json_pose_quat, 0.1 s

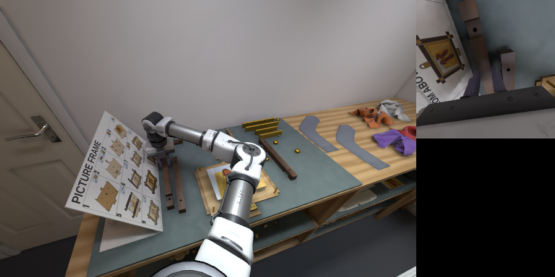R 771 24 886, 0 0 -100, 0 -100 0, 25. Base. Camera 251 -25 1431, 74 -23 -64, -30 -96 0
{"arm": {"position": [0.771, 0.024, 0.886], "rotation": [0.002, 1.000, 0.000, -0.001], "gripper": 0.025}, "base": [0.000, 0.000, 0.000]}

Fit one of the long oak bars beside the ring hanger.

{"arm": {"position": [0.771, 0.024, 0.894], "gripper": 0.000}}
